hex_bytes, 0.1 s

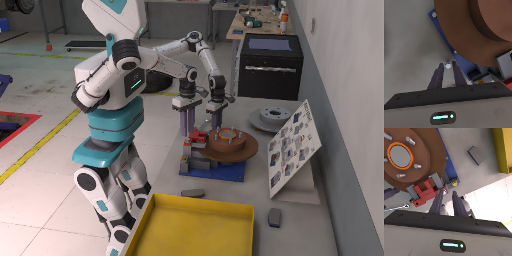R -17 726 1336, 0 100 0, -71 0 -71, 28. L 125 853 1579, 0 100 0, -57 0 -82, 28. Base. Camera 909, 0 47 88, 100 0 0

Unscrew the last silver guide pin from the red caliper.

7B67D283B80480B9D8CF7800800800800800800C87800800800
